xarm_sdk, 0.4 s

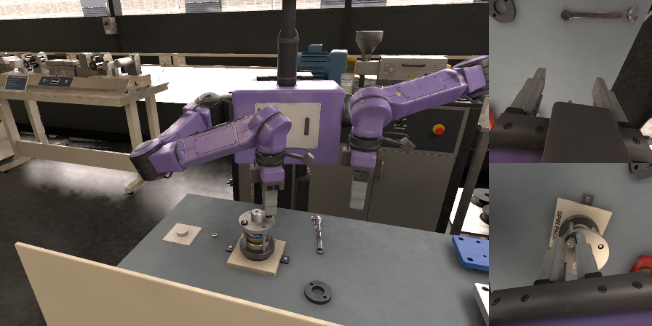R 401 -52 136, 0 0 -100, 98 18 0, 19. L 396 157 171, 0 0 -100, -97 26 0, 70. Base. Camera 1064 -57 557, -91 -7 -41, -7 100 -2
right.set_servo_cartesian([401.5, -52.2, 135.8, -179.8, -0.1, 100.2])
right.set_gripper_position(173)
left.set_servo_cartesian([396.5, 156.9, 171.0, 179.9, -0.1, -105.2])
left.set_gripper_position(630)
base.move(0.0, 0.0, 0.0)

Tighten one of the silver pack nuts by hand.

right.set_servo_cartesian([401.4, -52.2, 128.6, -180.0, -0.2, 105.4])
left.set_servo_cartesian([396.7, 156.7, 170.8, 180.0, -0.1, -105.2])
